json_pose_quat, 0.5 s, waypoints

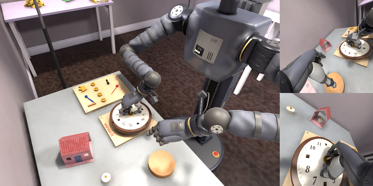R 473 -82 29, 1 0 -100, 92 -39 1, 16, tips 17 23 106, 18 64 108, 7 44 74, -10 40 66, -22 39 59. L 486 161 155, -2 -27 -96, -79 59 -16, 64, tips 15 7 124, 15 -99 126, 6 -44 74, -10 -40 66, -22 -39 59. Base. Camera 786 428 726, -43 -60 -68, -82 57 1
{"right": {"position": [0.473, -0.082, 0.029], "rotation": [0.002, 0.833, 0.553, 0.002], "gripper": 0.016, "thumb": [0.017, 0.023, 0.106], "index": [0.018, 0.064, 0.108], "middle": [0.007, 0.044, 0.074], "ring": [-0.010, 0.040, 0.066], "little": [-0.022, 0.039, 0.059]}, "left": {"position": [0.486, 0.161, 0.155], "rotation": [0.067, 0.434, -0.890, 0.120], "gripper": 0.064, "thumb": [0.015, 0.007, 0.124], "index": [0.015, -0.099, 0.126], "middle": [0.006, -0.044, 0.074], "ring": [-0.010, -0.040, 0.066], "little": [-0.022, -0.039, 0.059]}, "base": [0.000, 0.000, 0.000]}

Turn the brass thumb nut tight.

{"right": {"position": [0.472, -0.081, 0.028], "rotation": [0.001, 0.899, 0.438, -0.002], "gripper": 0.000, "thumb": [0.018, 0.035, 0.103], "index": [0.020, 0.054, 0.102], "middle": [0.007, 0.044, 0.071], "ring": [-0.010, 0.040, 0.064], "little": [-0.021, 0.039, 0.057]}, "left": {"position": [0.487, 0.161, 0.155], "thumb": [0.015, 0.008, 0.125], "index": [0.015, -0.101, 0.125], "little": [-0.021, -0.040, 0.059]}}
